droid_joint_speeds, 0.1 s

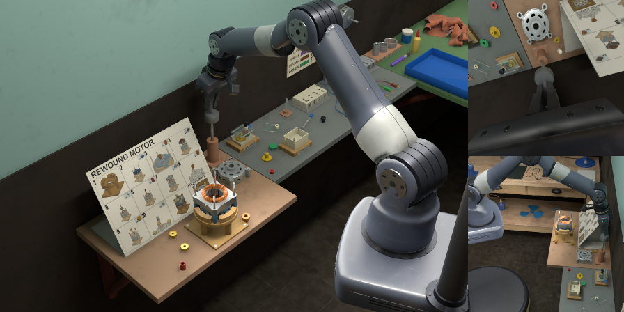R joints 30 58 55 2 51 -7, 631 -318 204, 26 -11 -96, 41 91 0, 7. Torso joints 495. Base. Camera 54 1064 1189, 27 -74 -62, -94 -34 -1

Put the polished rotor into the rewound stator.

[-0.04, -0.18, 0.20, -0.01, -0.02, 0.05, 1.00, 0.000, 0.000, 0.000, 0.00]
